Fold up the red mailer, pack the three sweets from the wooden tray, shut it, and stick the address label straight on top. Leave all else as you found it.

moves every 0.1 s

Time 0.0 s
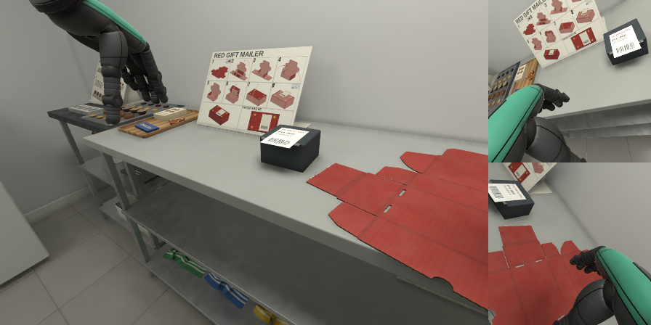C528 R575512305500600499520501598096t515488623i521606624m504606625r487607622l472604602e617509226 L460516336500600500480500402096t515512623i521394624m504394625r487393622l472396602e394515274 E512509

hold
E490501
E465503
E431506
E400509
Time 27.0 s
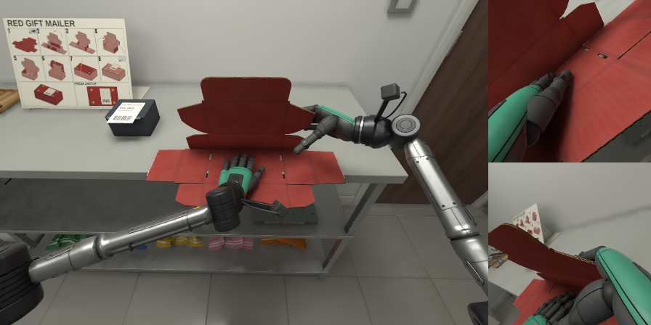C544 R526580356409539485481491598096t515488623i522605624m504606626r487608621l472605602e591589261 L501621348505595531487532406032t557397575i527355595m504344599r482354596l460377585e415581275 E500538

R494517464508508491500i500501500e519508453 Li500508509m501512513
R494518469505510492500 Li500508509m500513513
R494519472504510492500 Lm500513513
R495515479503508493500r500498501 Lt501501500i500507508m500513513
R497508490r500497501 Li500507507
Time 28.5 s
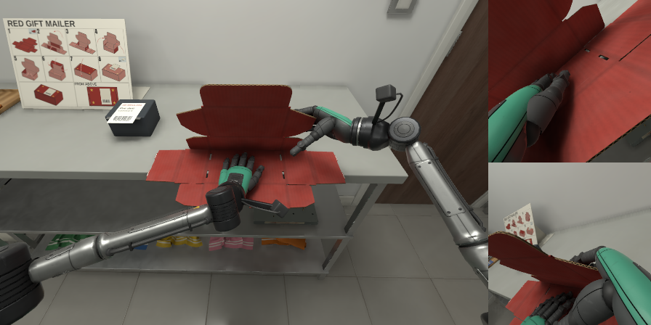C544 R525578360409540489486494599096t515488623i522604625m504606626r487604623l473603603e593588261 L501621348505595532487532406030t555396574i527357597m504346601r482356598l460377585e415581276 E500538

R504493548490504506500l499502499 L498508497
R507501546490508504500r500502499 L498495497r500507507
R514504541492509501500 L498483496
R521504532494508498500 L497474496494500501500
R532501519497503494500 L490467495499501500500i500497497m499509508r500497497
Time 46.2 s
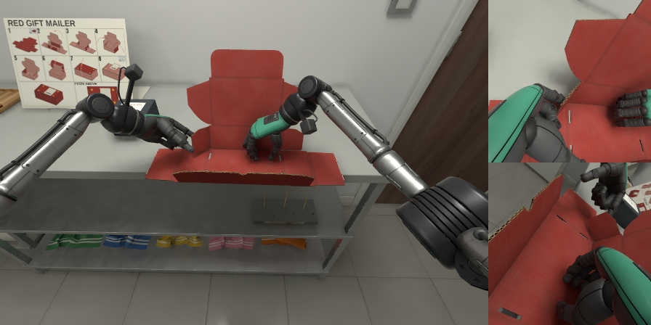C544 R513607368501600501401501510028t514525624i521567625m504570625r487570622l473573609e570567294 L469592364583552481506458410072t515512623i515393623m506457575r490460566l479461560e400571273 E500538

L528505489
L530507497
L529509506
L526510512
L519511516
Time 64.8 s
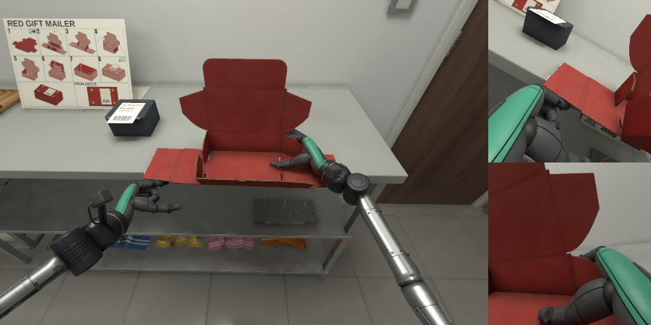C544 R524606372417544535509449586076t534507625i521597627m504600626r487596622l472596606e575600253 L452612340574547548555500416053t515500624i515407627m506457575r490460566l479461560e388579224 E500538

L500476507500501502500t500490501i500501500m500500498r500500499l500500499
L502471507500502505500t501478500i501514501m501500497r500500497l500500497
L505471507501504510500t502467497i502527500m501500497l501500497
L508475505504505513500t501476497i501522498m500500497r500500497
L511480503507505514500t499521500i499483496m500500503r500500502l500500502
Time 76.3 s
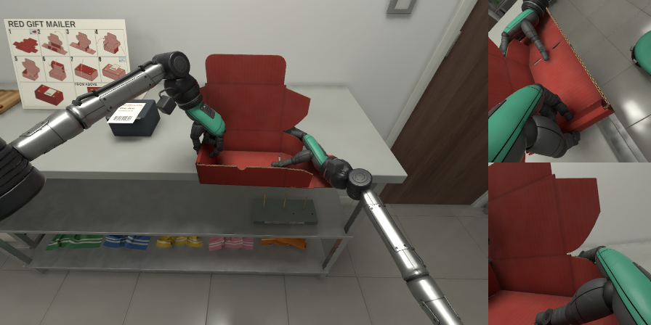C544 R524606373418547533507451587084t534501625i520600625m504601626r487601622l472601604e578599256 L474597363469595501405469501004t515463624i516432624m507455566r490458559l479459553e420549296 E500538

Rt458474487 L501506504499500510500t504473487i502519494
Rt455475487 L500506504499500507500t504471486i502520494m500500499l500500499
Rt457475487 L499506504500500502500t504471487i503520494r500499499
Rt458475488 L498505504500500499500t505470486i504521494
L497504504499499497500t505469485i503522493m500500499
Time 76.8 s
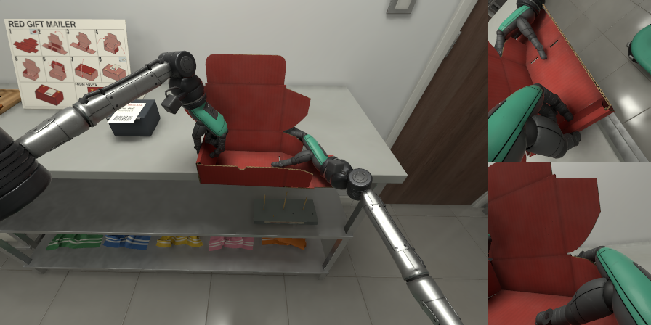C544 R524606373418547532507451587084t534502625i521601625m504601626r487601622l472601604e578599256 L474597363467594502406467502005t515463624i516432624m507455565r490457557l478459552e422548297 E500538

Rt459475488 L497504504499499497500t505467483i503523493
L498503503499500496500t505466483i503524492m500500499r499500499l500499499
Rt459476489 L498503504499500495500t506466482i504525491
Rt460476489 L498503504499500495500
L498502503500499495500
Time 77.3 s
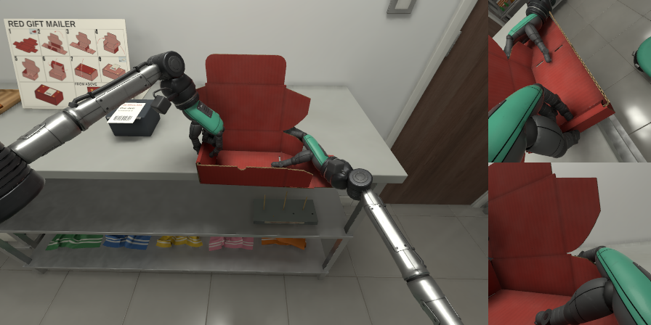C544 R524606372418547532506451587084t535502625i521601625m504601626r487601622l472601604e578599255 L474597363476597501403476502002t515461623i516432624m507455563r489457557l478458551e420550296 E500538

Rt459477489 L499502503500500495500
Rt459478490 L499501503499500495500
Rt458478490i499500500 L500501503499500494500
Rt458479490 L500500503500500494500
hold
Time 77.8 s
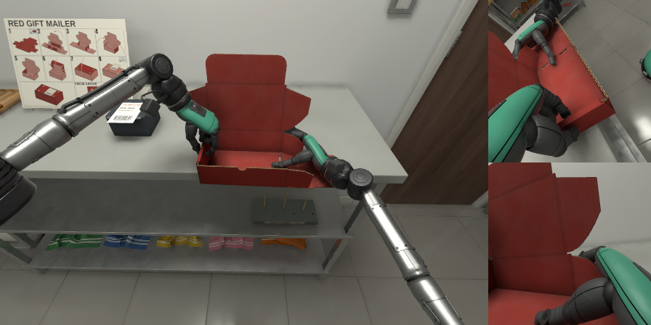C544 R525606372418547532506451587084t535502625i521602625m504601626r487601622l472601604e578599255 L473597363486599501401486501000t516457622i517439623m507455563r489457557l478458551e417552294 E500538

Ri500499500 Li502517494m500500499r500499499
hold
hold
L503504503499500502500t504476488i502514495
L503507503499500505500t503481491i501509497
L502510503499500507500t503484493i501505499
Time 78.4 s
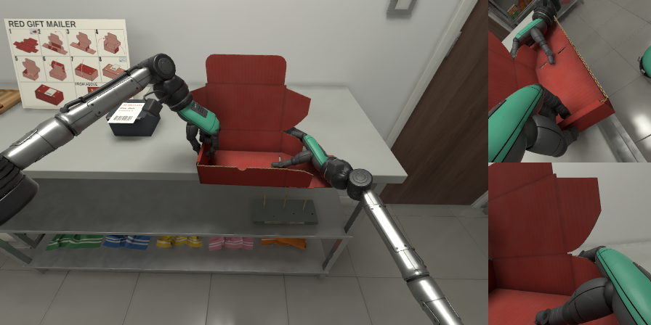C544 R525606372418547532506451587083t535502625i520601625m504601626r487601622l472601604e578599256 L473597363482598501402481501000t515457622i516438623m507455563r490457556l478458551e418552295 E500538

Ri501500500 L502513503500500508500t503486494i501503499
L501515502500500508500t503488495i501501500
L500516502499500508500t502489496i500501500
L499518502498500508500t502490496i499500500m500500502
L498519502499500508500t502490496i500499500
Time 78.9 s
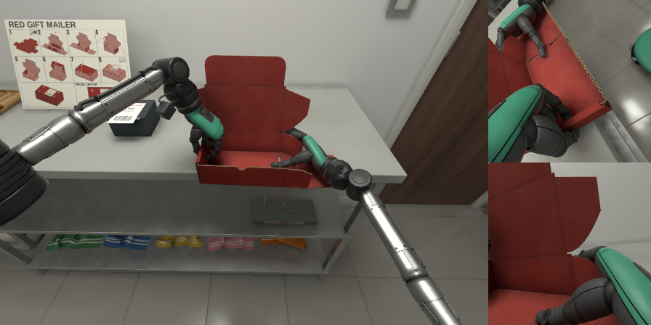C544 R524606372418547532506451587083t535503625i521601625m504601626r487601622l472601604e578599256 L473600363469595502405469501000t516459623i516437624m507455559r490457556l478458551e420551296 E500538

Lt500493497i500503499
L497515503498500502500
Li500502500
Lt501492498
hold
Lt501490497i501503499
Rt458477490 Lt501492498m500500502
L495509503t500497499i500501500
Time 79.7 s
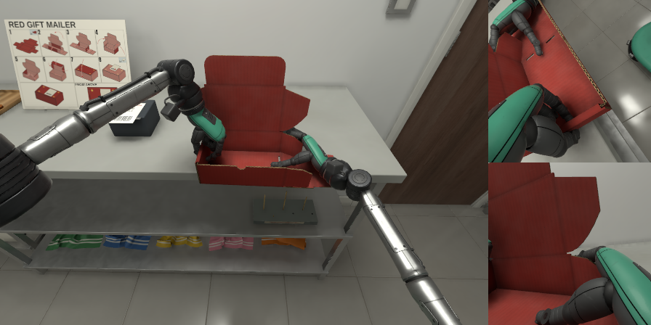C544 R524606372418547533506451587083t535503625i521601625m504601626r487601622l472601604e577599256 L473601363466594502406466501000t515461624i516439623m507455558r490457556l478458551e421551297 E500538

Ri499500501 L495506503t500501500i499499501m500500501e497497500
Rt459476490 L495502503t500501500i499498501
Ri499499501 L495499503t500502500i500497500
R492521500 L495495503499500496500t500503500i500497500
L496491504499500493500t500509500i500494500m500501502r500501502l500501501
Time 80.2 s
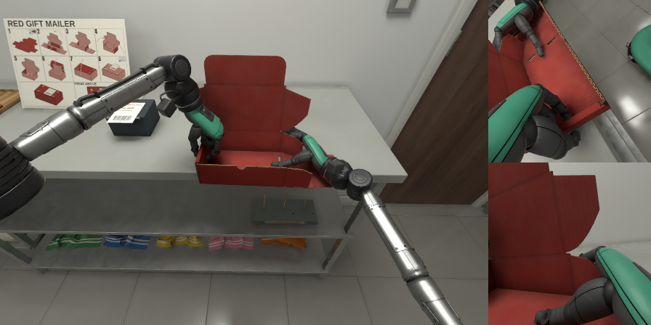C544 R524606372418547532506451587083t536502625i520600626m504601626r487601622l472601604e578599255 L472598362469595501405469502005t515464624i515433624m507455559r490457556l478458551e420549296 E500538

Ri501500500 L497487504499500489500t500511501i500492501m500502508r500502505l501502505
L499484503499500486500t500510501i500491501r500501504l500501503
L502479503499500488500i500497501m500501510r501503504l501502503
Ri500502499 L507476503500500491500t500503500i500502500r500502504l501502503
Ri500503499 L519479504500500492500i500504500m499499506
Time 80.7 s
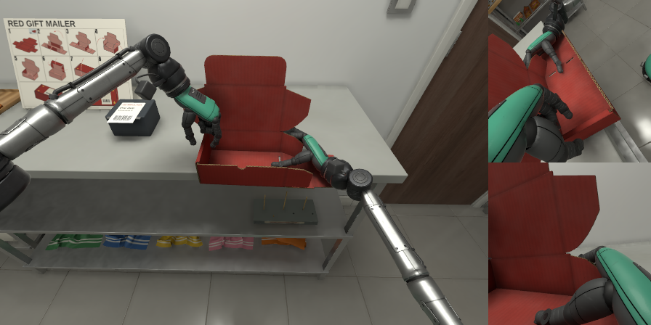C544 R524606372418547532506451587082t536502625i521598626m504601626r487601622l472601604e578599255 L475587362487599501401487502018t515476624i515427625m507457571r490461563l479462557e416549295 E500538

Ri500504499 L528489506499500492500i500504500r500500502
L531506508499500493500r500500502l500500501
Ri500504498 L528524509499499494500m500500501l500500501
L518540509499500496500r500499501
L509547508500500498500r500499501l500499501
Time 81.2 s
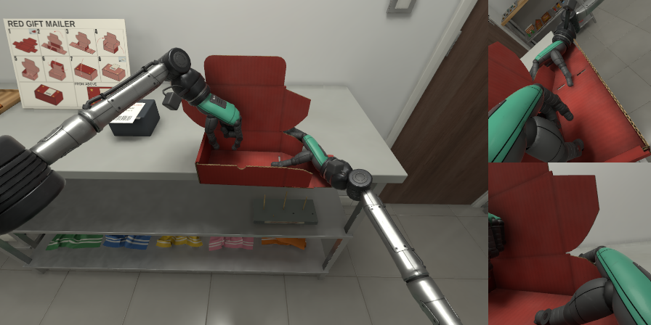C544 R524606372418547532506451587083t536502625i521600626m504601626r487601622l472601604e578599255 L488596365497600500400497502018t515476624i515430625m506457574r490460565l479462559e425552297 E500538

Ri501504498 L503541506500500499500e506512498
R492520499502500495500i501505497 L501529504
R494514497496500496500i501506497 L499520504
R496506494489498496500t459476490i501507497 L499517503
R501499492485498496500t461476489i501508496 L499511503
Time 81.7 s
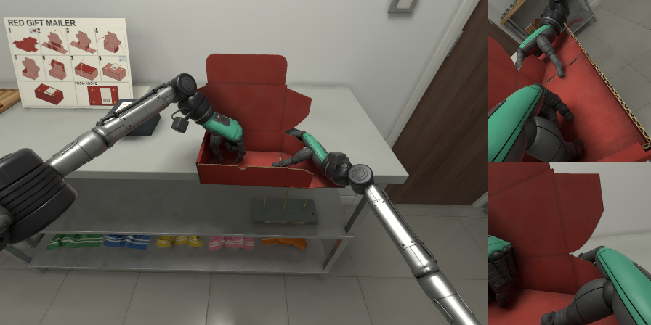C544 R524605370418551525505463593085t523502626i521603625m504601626r487601622l472601604e583597256 L490606365499600501400499502017t515476624i516431625m506457574r490460566l478461559e428557296 E500538

R508496492485498497500t463477488i501508496 Li499499500
R519496495487500498500t468482488i500507496
R530497498490501498500t476489490i500507496
R538495500493502499500t490499497i500503497 Li498499501
R539494500493502500500t498504501i500496501
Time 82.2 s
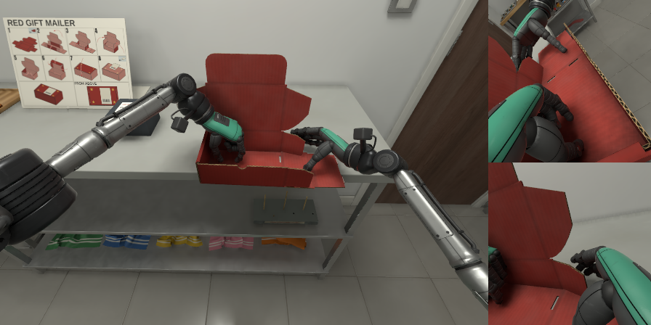C544 R537601367419556516507482598096t493483616i521609623m504601626r487601622l472601604e593591256 L490606365499600501400499502018t515477624i516431625m506457574r490460566l478461559e427557296 E500538

R537488500489502500500t510507505i500493502 Lt500497499i499500500
R533483499485502500500t517508507i500494503 Lt501493499i500504499m500500497r500500497l501500498
R530479499483501500500t515507505 Lt501495499i500502499
R527480498483501501500t510505503 Lm500500497r500500497l501500497
R518487500488501501500t506502501 Li500502500m500500497r500500497
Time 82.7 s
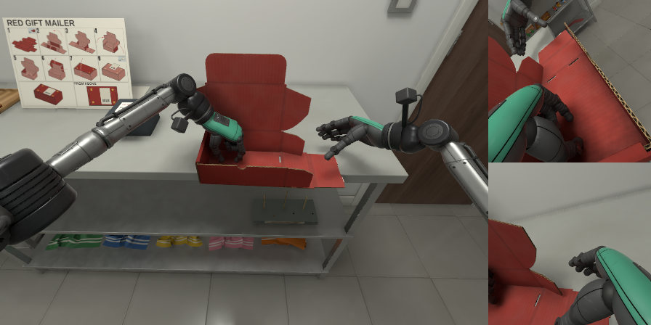C544 R553591365419558503510509599094t512492624i521602626m504601626r487601622l472601604e603582258 L490606365499600501400499502014t516474624i516432624m506457571r490460563l479461556e427557296 E500538

R507496501 Lt500495499i500504500m500500497l500499498
Lt500494499i500505500m500500497r500500497l500499498
Lm500500497l500499498
Lt499507501i499496501m500500503r500500502l500500502
Lr500500503
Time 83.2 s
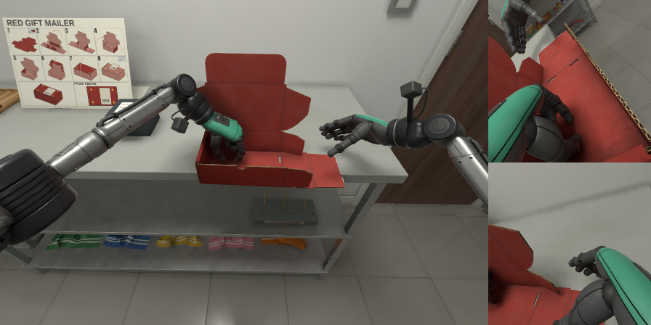C544 R554591365419558502510510599094t515492624i521601626m504601626r487601622l472601604e604580259 L490606365500600501400500502011t515472623i516434624m506457569r490460561l479460555e427557296 E500538

R499502502 Li499494501
R499503504 Lt500505501i499494502m500500502r500500502l500500502
R499503504 Li498494502m500500502r500500502
Lt500504501m500500502r500500502l500500502
R500502502 Lt500503501i498494502m500500502r500500502
Li498493502
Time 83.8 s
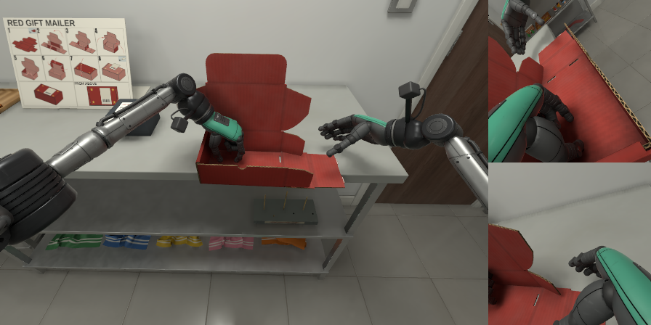C544 R553591366419558502510510599094t515492624i521601626m504601626r487601622l472601604e603581260 L490606365500600500400500502018t515478625i515432625m506457573r490460566l478460559e427557296 E500538

Ll501501501
L498514502i498492501
L498516502t500499500
Li498491501
hold
Lt500498500i498491501
Li498490501
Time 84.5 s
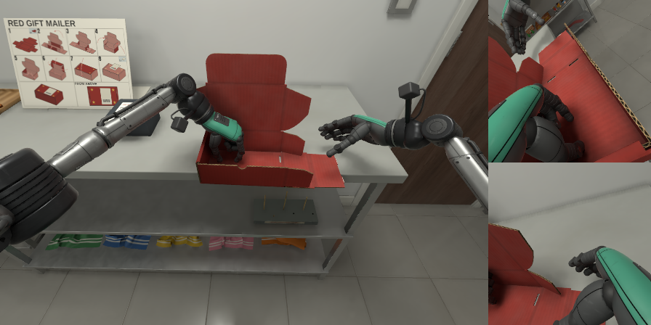C544 R553591366419558502510510599094t515492624i521601626m504601626r487601622l472601604e603581260 L490606366499600501400499502019t515478625i515432625m506457574r490460566l479461560e428557296 E500538

hold
Ri499500499m500496499r500499500 Lt500498500i497490501
Rt500499500i497502499m500476494r500483500l500495503 Lt500497499
Rt500497499i495504498m501452476r501454487l502469505 Li497490501
Rt500496499i495506498m502453461r502445462l506443486
Ri497506498m502472458r502462449l507448458 Li497489501
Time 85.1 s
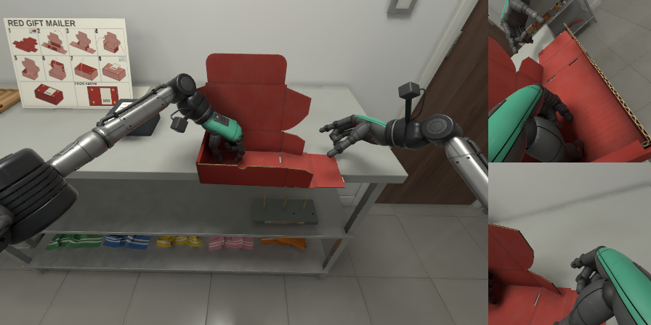C544 R553591366419558502510510599072t515489623i516603625m505548593r489546594l475550600e603581260 L490606365500600500400500502018t515477624i515431625m506457574r490460566l479461560e428557296 E500538

Rr502486464l506475456 Lt500497500
Rm500499490r501498486l501497472
Rm500500497l499501490 Lt500497500
R500502503499500500500r500500498l500501497 Li497489502
R497502506492500501500l500500498 L499516502t500497500
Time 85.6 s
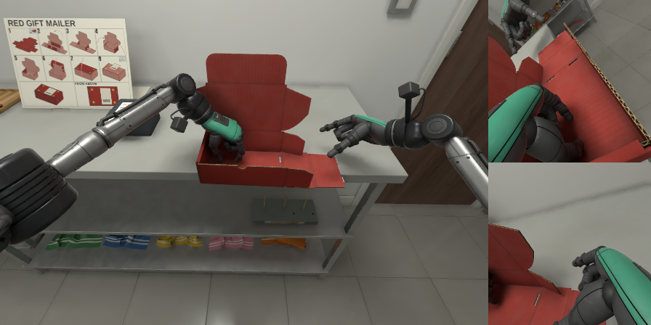C544 R553591366419558502510512599072t515488623i515605624m506544575r490540569l479539561e603581260 L490606366500600500400500502018t515477624i515431625m506457574r490460566l479461560e428557296 E500538

R494503509485501502500r500500498 L499517502
R491502512481502503500r500500498
R489503512481502503500r500500498 L499517502
R482505511485502502500 Lt501498500i498487501
R474508507490501501500
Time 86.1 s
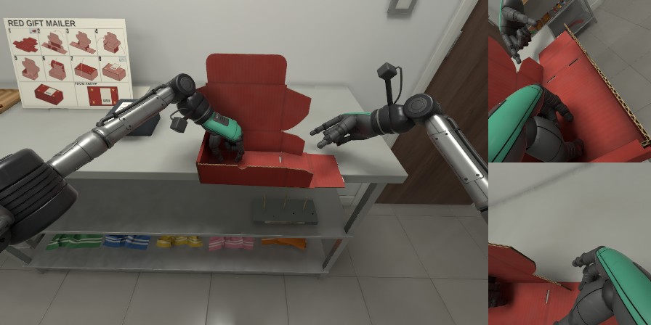C544 R546592369416553488512540591072t515488623i515605624m506544575r490540567l479539559e599577271 L490606366500600501400500502017t515476624i515431625m506457574r490460566l479461560e428557296 E500538

R471508499495501501500 Li497487501
R474507491
R482505482499500500500
R488502475e513504481
R486502474 Li497487501
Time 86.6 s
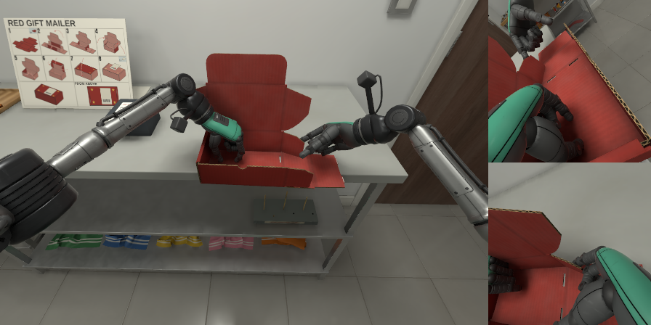C544 R536593360416552487513542590072t515488623i515606624m506544575r490540567l479539559e599580267 L490606366500600501400500502017t515475624i515431625m506457574r490460566l479461560e428557296 E500538

R479503478 Lt501499499
R471504488
R467504497i500498501
R468503507
R472502515 Lt500500501i497485502
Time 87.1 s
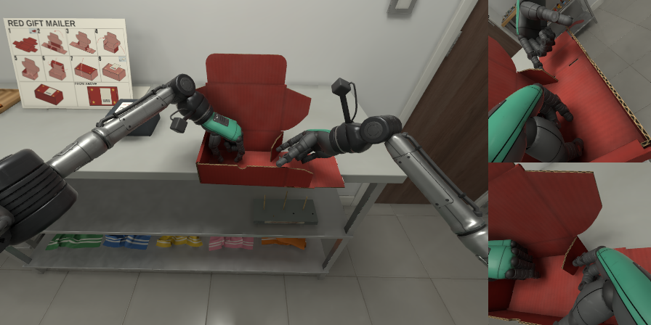C544 R521594356416552487512542590072t515488623i515606624m506544575r490540567l479539559e597583266 L490606366500600501400500502016t515475624i515431625m506457574r490460566l479461560e428557296 E500538

R479502521
R485503522
R492503516 Lt500501501
Lt500502500i497485501
R501502504
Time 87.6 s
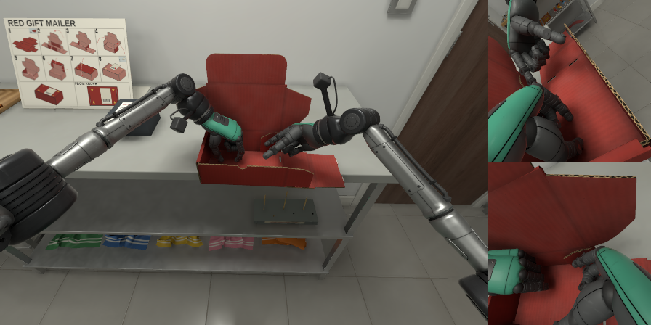C544 R515594362416552486512543590071t515488623i515604624m506544575r490540567l479539559e590582273 L490606366500600501400500502016t515474624i515431625m506457574r490460566l479461560e428557296 E500538

R503501503500501500500i501502499 Lt499503500i496484501
R519496497504506498500
R538490490508511496500 Lt499503501
R548486484510514495500i500503499
R546488482510514495500i500501500 Lt499504501
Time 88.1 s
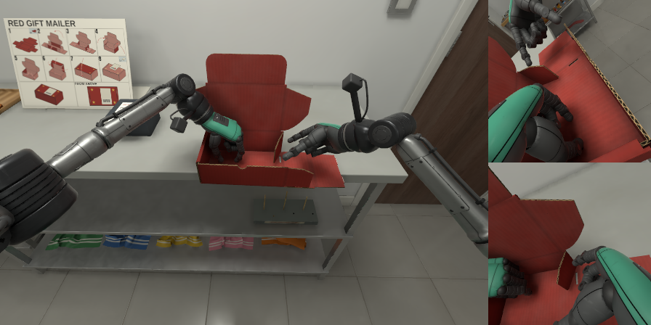C544 R530589357418557506529531591072t515488623i516607623m506544575r490540567l479539559e600582263 L490606366500600501400500502016t515475624i515431625m506457574r490460566l479461560e428557296 E500538

R538494482510513494500
R530501482510512493500 Li497483501
R521510485510511492500 Lt500505500
R514517488510510492500 Li497482501
R508524496508508493500
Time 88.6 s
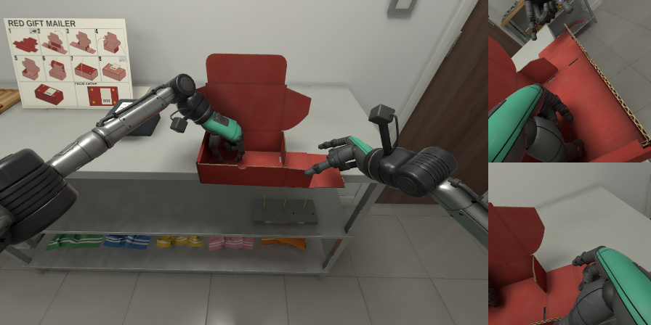C544 R543592349430563534549508587072t515488623i516606624m506544575r490540567l479539559e610581244 L490606366500600501400500502018t515477624i515431625m506457574r490460566l479461560e428557296 E500538

R504528504507507494500 Lt499504501
R503523515504505496500
R504513524502503498500
R501506531
R495503533500500500500e488503526
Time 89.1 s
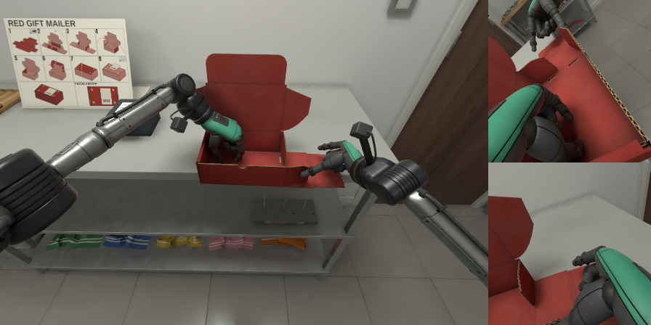C544 R544599358436565541554501584074t515486622i516606624m506544575r490540567l479539559e604587245 L490606366500600501400500502018t515477624i515431625m506457574r490460566l479461560e428557296 E500538

R486502530 Lt499503501i497482502
R479502526
R473503517t501503501 Li497481501
R470503509t502504501 Lt500501500
R471504500
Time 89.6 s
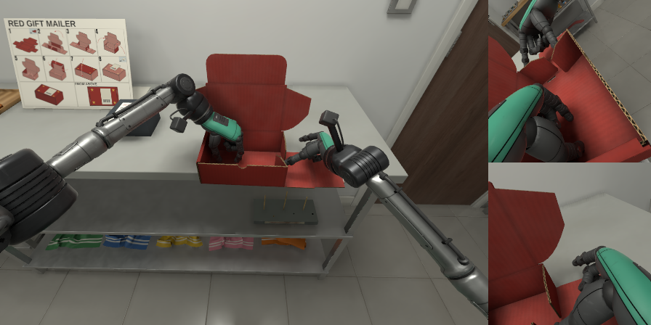C544 R532600366436565541554500584070t514490623i516606624m506544575r490540567l479539559e594591256 L490606366500600501400500502020t515478625i515431626m506457574r490460566l479461560e428557296 E500538

R474504493 Lt500500499
R480503488 L500516501m500500501
R485503486t501498500
R492503491t501497499 Lt500499500
Rt501497499 Lt500498500
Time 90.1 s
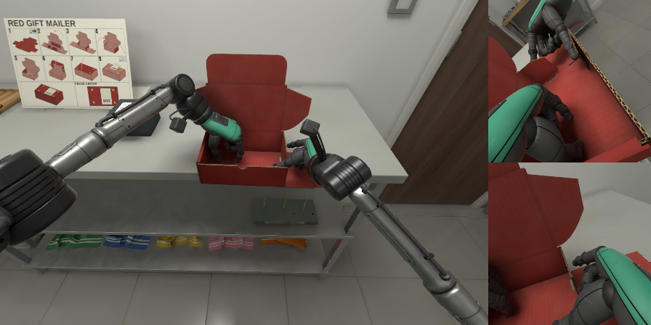C544 R524600359436565541554500584069t517491624i516606624m506544575r490540567l479539559e589594253 L490606366501600501400501502019t515478624i515430626m506457575r490460566l479461560e428557296 E500538

Rt500496498
R502502503 Li496481500
R519501504t500496498e515493496
R539500503t500495498e529486489
R544499491501500501500e535484476
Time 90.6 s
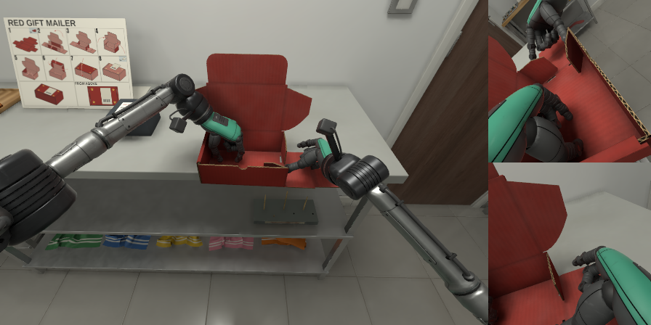C544 R533600359436565541554500584073t518487622i516606624m506544575r490540567l479539559e595592251 L490606365501600501400501502018t515476624i515429625m506457575r490460566l479461560e428557296 E500538

R537499476502500503500t497499499 L501516502
R527501463502500504500t497500500
R520503456503501505500t500501501
R514508452504501506500t499502502 Lt501501501i498484501
R511514452504502507500t500501501 Lt501502501i498485501
